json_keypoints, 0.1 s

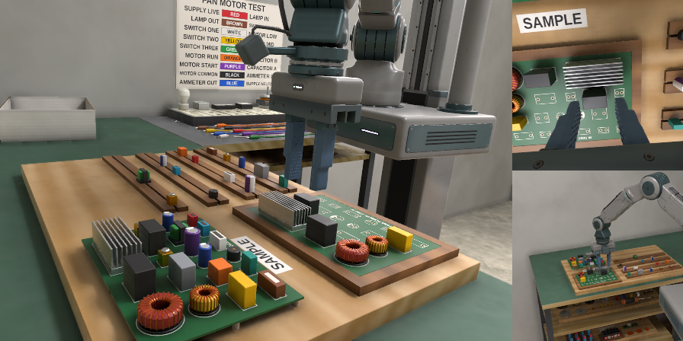R 510 392 84, 0 0 -100, 13 -99 0, 38. Camera 784 785 216, -45 -86 -26, -89 45 6
{"arm": {"points": [510.5, 392.3, 203.6, 506.6, 420.7, 83.4, 514.4, 363.0, 83.7]}}

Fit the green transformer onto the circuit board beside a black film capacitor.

{"arm": {"points": [531.9, 365.7, 212.4, 527.9, 394.0, 92.2, 535.7, 336.2, 92.5]}}
